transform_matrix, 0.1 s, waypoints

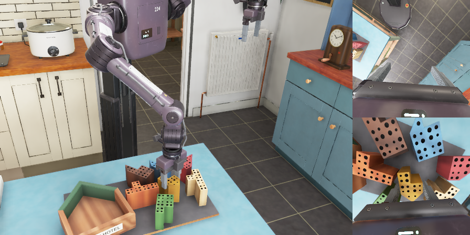R 523 -324 94, 0 0 -100, 11 99 0, 58. L 466 302 495, 0 0 -100, 0 100 0, 110. Camera 1060 -1015 869, -52 69 -50, 79 62 3
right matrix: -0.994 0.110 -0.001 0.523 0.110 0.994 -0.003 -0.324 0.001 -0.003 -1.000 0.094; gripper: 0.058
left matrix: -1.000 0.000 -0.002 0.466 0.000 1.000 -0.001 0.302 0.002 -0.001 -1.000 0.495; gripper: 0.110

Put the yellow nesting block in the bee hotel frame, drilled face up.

right matrix: -0.994 0.109 0.000 0.523 0.109 0.994 -0.001 -0.324 0.000 -0.001 -1.000 0.110; gripper: 0.046
left matrix: -1.000 -0.008 -0.001 0.466 -0.008 1.000 -0.002 0.302 0.001 -0.002 -1.000 0.496
